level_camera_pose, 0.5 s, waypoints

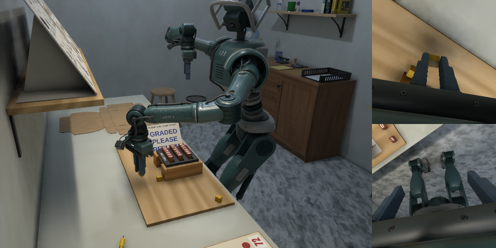R 9 338 1452, 0 100 0, -7 0 100, 110. L -159 565 920, 0 100 0, -66 0 75, 19. Base. Camera 628, 0 39 92, 100 -1 0
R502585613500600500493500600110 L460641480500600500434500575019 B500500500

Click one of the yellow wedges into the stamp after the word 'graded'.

L483625486500600500401500489010
